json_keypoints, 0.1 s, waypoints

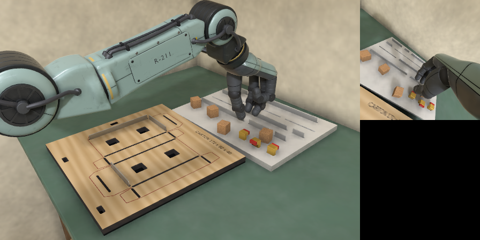R 838 -142 76, 2 0 -100, 99 -13 2, 16, tips 20 39 149, 30 73 150, 8 74 150, -13 48 80. Base. Camera 239 -535 447, 61 63 -48, 70 -71 -5
{"arm": {"points": [835.5, -141.8, 196.3, 820.5, -139.3, 75.9, 855.8, -144.0, 76.7], "thumb": [19.7, 38.7, 149.0], "index": [30.4, 73.1, 149.6], "middle": [8.1, 73.9, 150.0], "ring": [-13.3, 48.2, 79.7]}, "base": [0.0, 0.0, 0.000]}

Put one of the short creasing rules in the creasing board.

{"arm": {"points": [865.0, -148.7, 190.7, 852.8, -148.2, 69.9, 889.0, -153.9, 71.8], "thumb": [19.4, 38.0, 149.0], "index": [30.5, 73.9, 149.7], "ring": [-13.3, 48.2, 79.8]}, "base": [-1.2, 0.0, 0.000]}
